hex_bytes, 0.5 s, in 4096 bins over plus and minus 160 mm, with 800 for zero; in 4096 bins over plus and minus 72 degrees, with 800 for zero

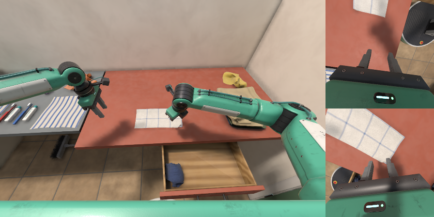R 64 525 415, -6 95 30, 75 -15 64, 36. L -284 468 402, 18 98 2, 6 1 -100, 46. Base. Head 0 48. Camera 1444, 0 75 67, 100 0 0

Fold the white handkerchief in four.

96378D89682374D990A228028027FB800800800953800800800800800
